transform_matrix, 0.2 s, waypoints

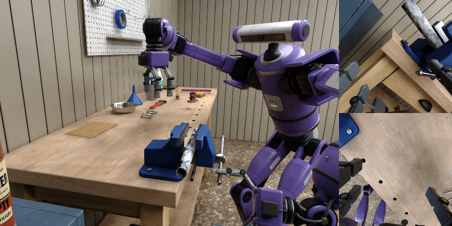R 658 -119 1061, 0 0 -100, 0 -100 0, 128. L 703 297 850, 70 -71 1, -37 -35 86, 128. Camera 1099 724 1229, -50 -83 -25, -86 52 1
right matrix: 1.000 -0.002 0.001 0.658 -0.002 -1.000 0.001 -0.119 0.001 -0.001 -1.000 1.061; gripper: 0.128
left matrix: 0.607 -0.368 0.705 0.703 0.613 -0.348 -0.709 0.297 0.506 0.862 0.015 0.850; gripper: 0.128

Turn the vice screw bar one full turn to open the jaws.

right matrix: 1.000 -0.002 0.000 0.658 -0.002 -1.000 0.001 -0.119 0.000 -0.001 -1.000 1.061
left matrix: 0.685 -0.181 0.705 0.676 0.679 -0.191 -0.709 0.273 0.263 0.965 -0.008 0.816
